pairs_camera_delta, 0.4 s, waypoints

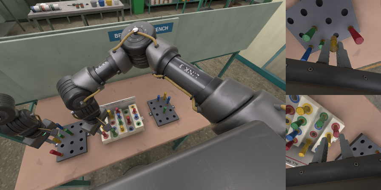R -200 167 556, 0 62 78, -38 73 -57, 27. L -440 225 568, 0 61 79, -34 74 -58, 15. Base. Camera 692, 0 -62 -78

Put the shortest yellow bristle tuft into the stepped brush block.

R: position x=+95 y=-62 z=+42 rotation rx=-0.1 ry=+0.0 rz=+0.1 | L: position x=+92 y=-83 z=-20 rotation rx=-0.3 ry=-0.1 rz=+0.1 grip=-15 | base forward=+0 left=+0 turn_left=+0.0
